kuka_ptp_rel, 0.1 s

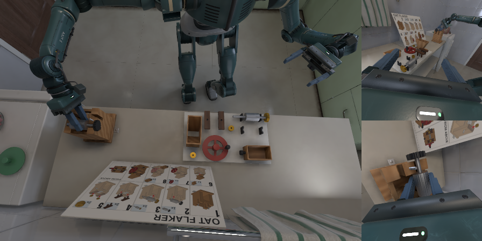R joints 59 99 -58 87 -70 52 -99, 459 -596 156, 66 8 -75, 75 -16 64, 35. L joints 1 33 22 122 -67 76 -53, 389 217 190, 35 -93 -7, -93 -34 -10, 110. Torso joints 305. Base. Camera 673 -250 739, -29 2 -96, 14 99 -2

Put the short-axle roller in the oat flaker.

R: PTP_REL {A1 -0.16, A2 0.07, A3 -0.37, A4 0.04, A5 0.24, A6 -0.49, A7 -0.25}
R: GRIP(25.4)
